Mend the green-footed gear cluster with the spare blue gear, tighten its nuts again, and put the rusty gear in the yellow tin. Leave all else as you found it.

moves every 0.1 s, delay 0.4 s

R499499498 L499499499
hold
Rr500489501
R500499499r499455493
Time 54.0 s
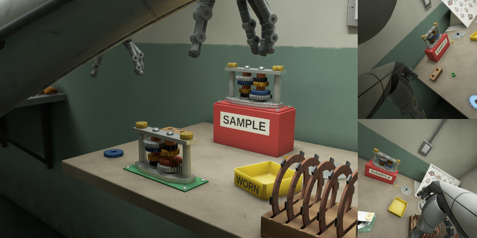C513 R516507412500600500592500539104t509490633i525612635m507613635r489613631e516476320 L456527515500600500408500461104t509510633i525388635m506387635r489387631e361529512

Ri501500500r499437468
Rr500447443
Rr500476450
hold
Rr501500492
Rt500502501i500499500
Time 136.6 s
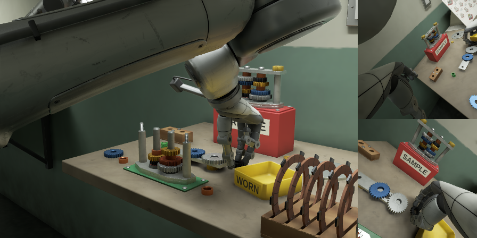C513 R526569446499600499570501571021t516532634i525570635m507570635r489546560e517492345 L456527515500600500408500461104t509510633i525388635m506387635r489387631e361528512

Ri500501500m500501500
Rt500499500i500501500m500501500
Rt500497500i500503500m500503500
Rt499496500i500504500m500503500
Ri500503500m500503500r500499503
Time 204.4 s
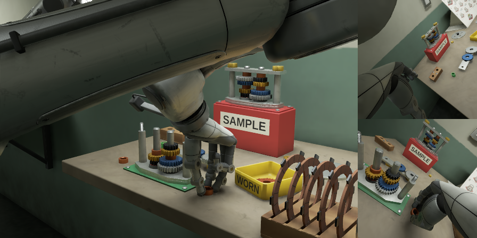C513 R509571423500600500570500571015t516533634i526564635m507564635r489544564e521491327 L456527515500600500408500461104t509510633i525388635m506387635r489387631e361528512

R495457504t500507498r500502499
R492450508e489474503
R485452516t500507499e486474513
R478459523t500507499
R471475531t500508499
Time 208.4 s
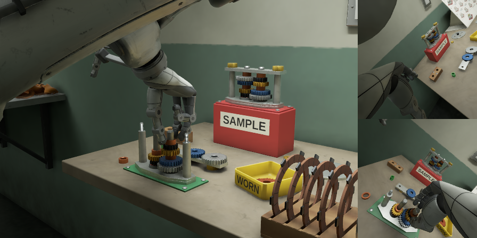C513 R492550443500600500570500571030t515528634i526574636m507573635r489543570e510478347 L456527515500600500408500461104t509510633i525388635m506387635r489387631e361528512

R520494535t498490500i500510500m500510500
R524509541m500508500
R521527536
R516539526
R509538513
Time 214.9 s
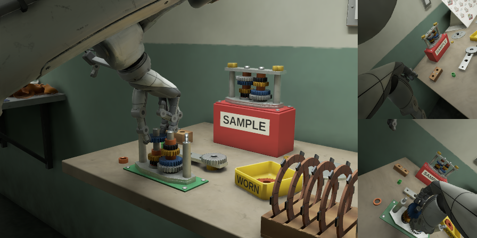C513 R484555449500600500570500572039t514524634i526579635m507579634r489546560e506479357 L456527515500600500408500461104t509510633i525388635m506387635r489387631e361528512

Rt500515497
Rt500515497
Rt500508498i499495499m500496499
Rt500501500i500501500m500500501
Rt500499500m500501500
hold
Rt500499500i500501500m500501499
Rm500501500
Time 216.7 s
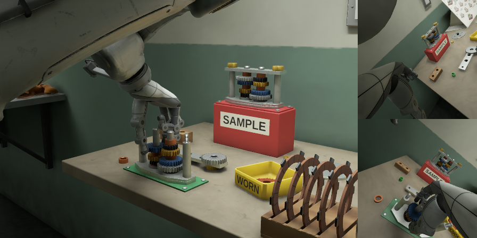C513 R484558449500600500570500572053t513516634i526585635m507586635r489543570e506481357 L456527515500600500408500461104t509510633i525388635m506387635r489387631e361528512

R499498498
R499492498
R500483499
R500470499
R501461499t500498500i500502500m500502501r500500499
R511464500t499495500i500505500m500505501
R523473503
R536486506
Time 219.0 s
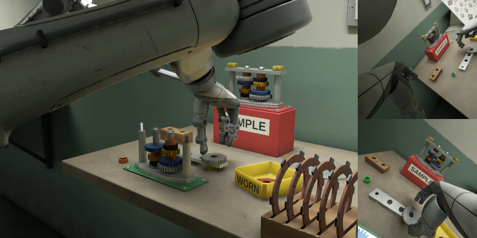C513 R516560455500600500570500572063t512512634i526590635m507591636r489543571e514492352 L456527515500600500408500461104t509510633i525388635m506387635r489387631e361528512

R499500499
R499505498
R499510498
R499513499
R499513499t500503500i500498500m500498500
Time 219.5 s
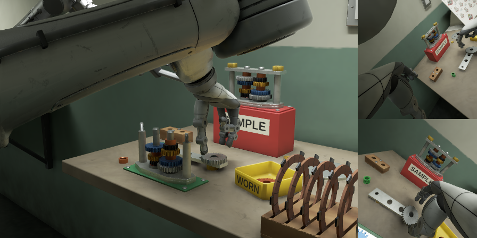C513 R516560455500600500570500571063t512512634i526590635m507591636r489543571e514492352 L456527515500600500408500461104t509510633i525388635m506387635r489387631e361528512

R499508499t501506500i500495500m500495500
Ri500495500m500495500
Rt500502500i500499500m500499499
Rt500506500i500497500m500497499r500500499
Rt501512499i499494500m500494499r500500497
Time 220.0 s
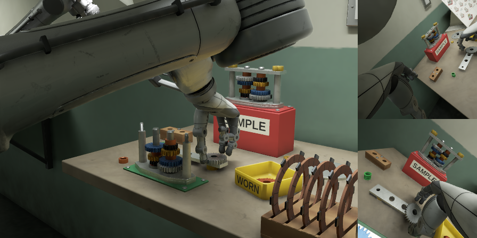C513 R515566455500600500570500571062t512512634i526590635m507590636r489543571e514494353 L456527515500600500408500461104t509510633i525388635m506387635r489387631e361528512

Rt501517497i499491499m500491498r500500497
Rt501515497i499492499r500500497
Rt501516497i499490499m500491499r500500497
Rt501516497r500500497
Rt501516497r500500497
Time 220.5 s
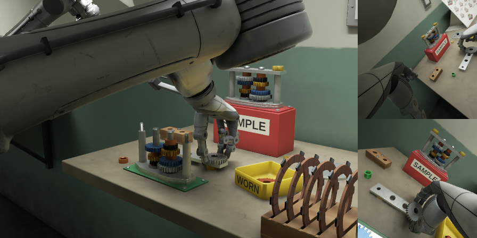C513 R515566455500600500570500572048t514520634i526584635m507584635r489543570e514495353 L456527515500600500408500461104t509510633i525388635m506387635r489387631e361528512

Rt501516497m499492498r500501497
Rt501517497r500501497
Rt501517497r500501497
Rt501517497r500501498
Rt501517497
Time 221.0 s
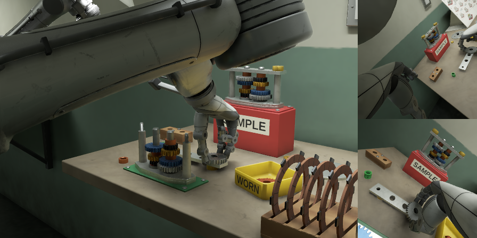C513 R515566455500600500570500571046t514521634i525583636m507583635r489543565e514495353 L456527515500600500408500461104t509510633i525388635m506387635r489387631e361528512

R499498498t500517497r500502499
Rt500517497
Rt500517497
Rt500517497
Rt500517497
R499496499t500517497
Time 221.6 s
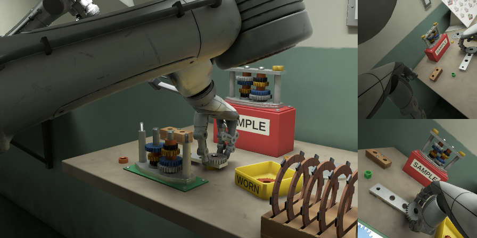C513 R515566455500600500570500571046t514520634i525583636m506583635r489547560e514495353 L456527515500600500408500461104t509510633i525388635m506387635r489387631e361528512

R499491499t500517497
R498483499t500517497
R496474498t500517497
R489466496t500517497
R479460494t500517497
R468460493t500517497
R460466492t499517497
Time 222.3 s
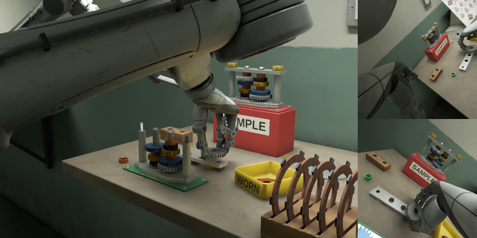C513 R515562455500600500570500571046t514520634i525583636m506583635r489547560e514493352 L456527515500600500408500461104t509510633i525388635m506387635r489387631e361528512

R455475491t499517497e486475504
R453486490t499517497
R459498491t499517497i500492499
R473509494t499517497
R487511496t499517497
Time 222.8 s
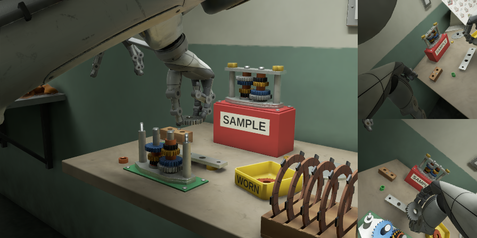C513 R497542452500600500570500571046t514520634i525583636m506583635r489547560e508477351 L456527515500600500408500461104t509510633i525388635m506387635r489387631e361528512

Rt499517497m500492498
R499500498t499517497
Rt499517497
Rt499517497
R499501499t499517497
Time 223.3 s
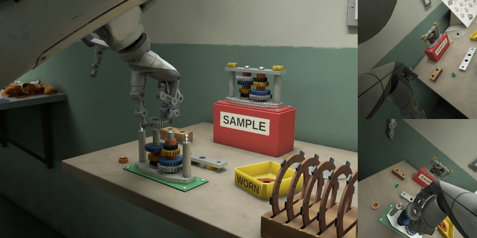C513 R484545449500600500570500571046t514520634i526583636m506583635r489547560e505474354 L456527515500600500408500461104t509510633i525388635m506387635r489387631e361528512

R500505499t499517497
R500507499t499517497
R500507499t499517497
R499510499t499517497
R499516499t499517497
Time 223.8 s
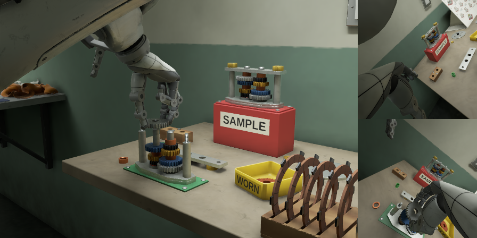C513 R484546449500600500570500571046t514520634i526583636m507583635r489547560e505475354 L456527515500600500408500461104t509510633i525388635m506387635r489387631e361528512

R500516499t499517497m500492498
R500512498t499517497
R499507498t499517497
Rt499517497
Rt499517497
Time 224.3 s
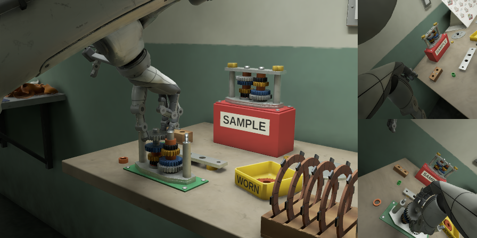C513 R484553450500600500570500571046t514520634i526583636m507583635r489547560e506478356 L456527515500600500408500461104t509510633i525388635m506387635r489387631e361528512

Rt499517497
Rt499517497
R500499499t499508499i499496499m500496499
Rt500501500i500499500m500499500
Rt500499500i500501500m500501500
Ri500501500m500501500
Ri500501500m500501500
Rt500499500i500502500m500501500
Rt499495500i500505500m500505500
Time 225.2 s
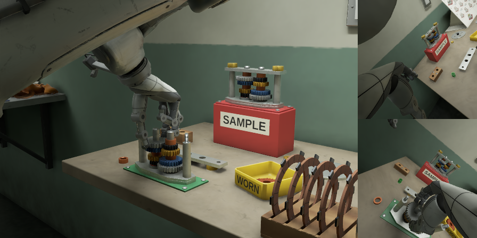C513 R484555450500600500570500572049t513518634i526584636m507584635r489547560e506479357 L456527515500600500408500461104t509510633i525388635m506387635r489387631e361528512

Rt499491500i500507500m500507500r500498505
Rt499494500i500505500r500497507
Ri500502500m500502500r500497507
R499496499r500499506
R499490499
R499480498
R500470498r500500501
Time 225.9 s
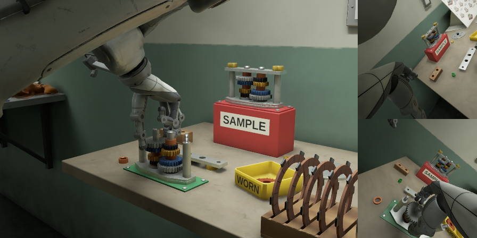C513 R484555450500600500570500572064t512511634i526591636m507591635r489544566e506479357 L456527515500600500408500461104t509510633i525388635m506387635r489387631e361528512

R496468502t501503500i500497500m500496500
R488472509t501506500i500493500m500493500
R480480517t502509500i500491500m500490500
R474489522t502511500i500490500m500490500
R472500523t502510500i500489500m500490500
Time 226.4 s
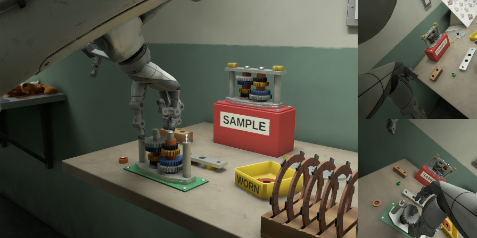C513 R484545450500600500570500571064t512511634i526591636m507591635r489543571e504474355 L456527515500600500408500461104t509510633i525388635m506387635r489387631e361528512

R473510522t501508500i500494500m500495500
R477520519t500503500i499495500m500496500
R481528515t500499500m500499500
R486533510t500504499i499496499m500496499r500500499
R491536506t500501500i500500499m500499500r500500501
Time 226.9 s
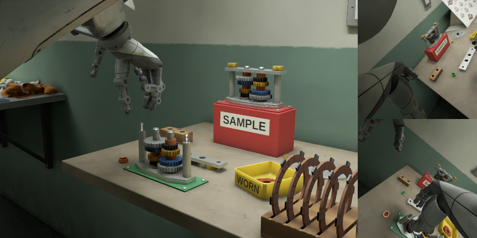C513 R472540460500600499570501571036t514524634i526576636m507576635r489543571e494473368 L456527515500600500408500461104t509510633i525388635m506387635r489387631e361528512

R495533503t500503499i500499499m500498499r500501500
R498527501t500500501i501501500m500501500r500500501
R498519500
R499509499i500501501
R499503498
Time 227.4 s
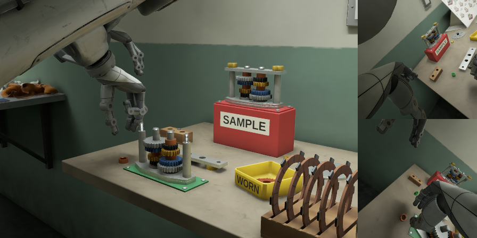C513 R465557468500600500570501571028t515528634i525572635m507572635r489543571e490482378 L456527515500600500408500461104t509510633i525388635m506387635r489387631e361528512

hold
hold
R500499499
hold
hold
